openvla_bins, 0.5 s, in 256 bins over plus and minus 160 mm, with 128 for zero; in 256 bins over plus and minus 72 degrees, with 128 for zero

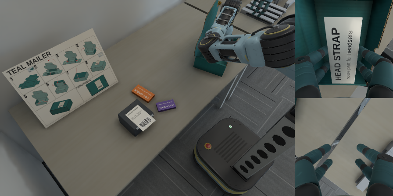R 671 -540 1291, -30 58 76, 14 -76 63, 52, tips 19 -34 131, 19 34 131, -19 34 131, -19 -34 131. L 394 -293 1144, 0 59 81, 89 36 -27, 51, tips 19 32 130, 19 -35 131, -19 -35 131, -19 32 131. Base. Camera 1619, -1 -58 -81

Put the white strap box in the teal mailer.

128 128 128 128 128 128 119 128 128 128 128 128 128 128 128 128 128 128 128 129 156 169 128 128 128 83 128 130 129 128 126 129 128 126 129 128 130 129 128 128 128
